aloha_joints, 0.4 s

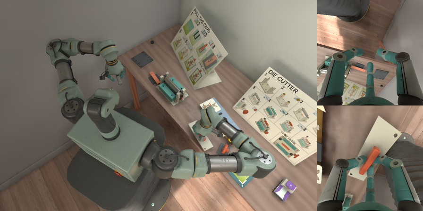R joints 81 64 -96 133 -133 99 74, 347 -282 42, -1 0 -100, -83 56 1, 19, tips 0 -19 146, 14 9 145, -14 9 145. L joints 95 59 -76 134 -120 126 150, 348 255 200, 0 0 -100, -45 89 0, 38, tips 0 27 147, 23 -13 147, -24 -14 146. Torso joints 328. Base. Camera -119 -293 1110, 42 25 -87, 50 -87 -1
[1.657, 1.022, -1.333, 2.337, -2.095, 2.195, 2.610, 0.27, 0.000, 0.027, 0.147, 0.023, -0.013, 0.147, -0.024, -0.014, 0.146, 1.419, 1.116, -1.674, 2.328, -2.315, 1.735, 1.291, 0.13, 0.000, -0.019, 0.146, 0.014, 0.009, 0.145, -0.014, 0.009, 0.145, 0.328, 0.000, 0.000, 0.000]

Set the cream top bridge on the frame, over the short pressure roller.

[1.657, 1.022, -1.333, 2.338, -2.095, 2.195, 2.611, 0.27, 0.000, 0.027, 0.147, 0.024, -0.013, 0.147, -0.024, -0.014, 0.146, 1.471, 1.123, -1.650, 2.347, -2.273, 1.784, 1.272, 0.00, 0.000, -0.008, 0.142, 0.003, 0.001, 0.139, -0.003, 0.002, 0.139, 0.328, 0.000, 0.000, 0.000]
